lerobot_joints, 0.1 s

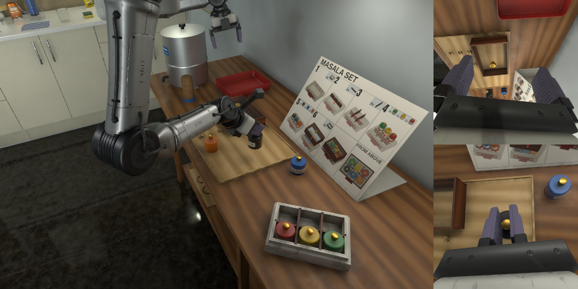R joints -20 21 -42 109 -29 -37 -139, 285 -76 132, 71 28 -65, 36 -93 0, 15. L joints -25 40 6 131 43 -92 114, 277 356 269, 12 -12 -99, 99 3 12, 94. Torso joints 637. Base. Camera 61 -848 689, 9 79 -61, 98 -16 -6
{"right_j1.pos": -19.9, "right_j2.pos": 20.7, "right_j3.pos": -41.5, "right_j4.pos": 108.6, "right_j5.pos": -29.2, "right_j6.pos": -37.3, "right_j7.pos": -138.7, "right_grip.pos": 16, "left_j1.pos": -25.1, "left_j2.pos": 40.0, "left_j3.pos": 5.9, "left_j4.pos": 131.2, "left_j5.pos": 43.0, "left_j6.pos": -91.7, "left_j7.pos": 113.6, "left_grip.pos": 100, "t1.pos": 636.7, "forward.pos": 0.0, "left.pos": 0.0, "turn_left.pos": 0.0}

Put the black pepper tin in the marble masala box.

{"right_j1.pos": -20.8, "right_j2.pos": 24.1, "right_j3.pos": -36.6, "right_j4.pos": 110.4, "right_j5.pos": -27.2, "right_j6.pos": -37.4, "right_j7.pos": -135.8, "right_grip.pos": 0, "left_j1.pos": -25.1, "left_j2.pos": 40.0, "left_j3.pos": 5.8, "left_j4.pos": 131.1, "left_j5.pos": 42.9, "left_j6.pos": -91.7, "left_j7.pos": 113.6, "left_grip.pos": 100, "t1.pos": 636.8, "forward.pos": 0.1, "left.pos": 0.0, "turn_left.pos": 0.0}
